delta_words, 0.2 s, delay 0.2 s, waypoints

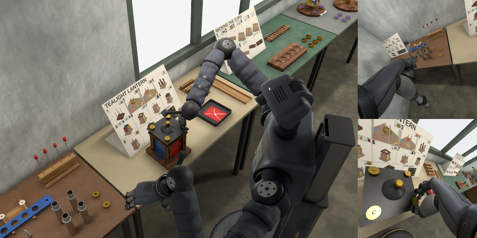R 19 1098 1075, 0 100 0, -10 0 100, 22, tips 14 24 125, 25 61 126, 7 61 124, -10 43 56, -22 42 51. L -95 939 570, 0 100 0, 97 0 -26, 96, tips 15 12 123, 21 -106 124, 4 -106 125, -13 -107 122, -28 -104 102. Base. Camera 1287, 0 70 71, 100 0 0

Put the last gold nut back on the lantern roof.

R right 1 near 2 ccw 54 open 7t501501499i500507500m500506501r500498508l501498507 L away 1 tipaway 0 B500500500
